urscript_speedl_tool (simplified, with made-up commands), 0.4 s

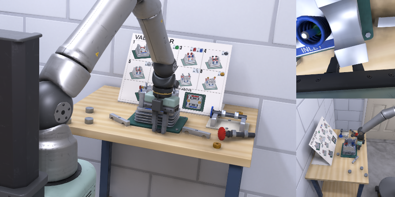R 79 531 1380, 0 100 0, 90 0 -44, 24. Camera 545, 2 29 96, 100 -8 0

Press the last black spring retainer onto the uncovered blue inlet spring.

speedl(in_tool([0.002, -0.001, -0.054, 0.00, 0.00, 0.01]), a=5)
rq_move(255)
